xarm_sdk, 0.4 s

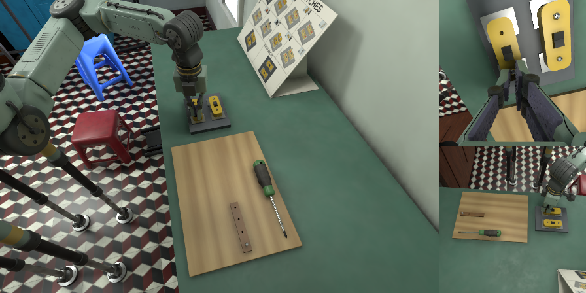R 623 146 56, 1 0 -100, 99 -15 1, 6. Camera 651 -358 552, 5 58 -81, 99 -11 -2
arm.set_servo_cartesian([623.2, 145.8, 55.8, 179.4, -0.1, 81.3])
arm.set_gripper_position(45)

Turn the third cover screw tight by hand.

arm.set_servo_cartesian([619.4, 148.3, 56.4, 179.5, -0.3, 40.7])
arm.set_gripper_position(0)
